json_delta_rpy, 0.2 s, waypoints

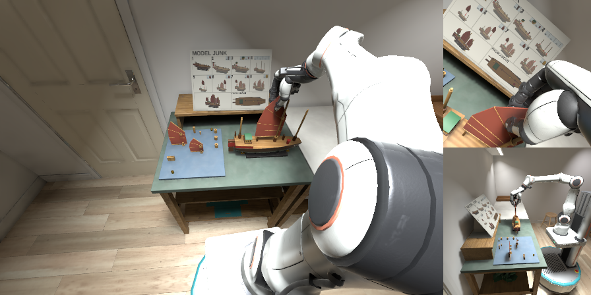R 566 -164 282, 9 1 -100, 100 1 9, 0, tips 23 55 177, 34 76 177, 13 74 178, -14 61 79, -31 55 76. Base. Head -8 47. Camera 19 145 648, 67 -9 -73, -14 -99 0

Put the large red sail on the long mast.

{"arm": {"position": {"x": -0.1, "y": 0.2, "z": -1.5}, "rotation": {"roll": 0.0, "pitch": 0.1, "yaw": 0.0}, "grip": 0.01, "thumb": {"thumb_x": 0.0, "thumb_y": -1.0, "thumb_z": -1.0}, "index": {"index_x": 0.0, "index_y": 2.0, "index_z": -1.0}, "middle": {"middle_x": -0.1, "middle_y": 1.4, "middle_z": -0.3}, "ring": {"ring_x": 0.0, "ring_y": 0.0, "ring_z": 1.0}, "little": {"little_x": 1.0, "little_y": 0.1, "little_z": 0.7}}, "base": {"forward": 0.0, "left": -0.2, "turn_left": 0.0}}
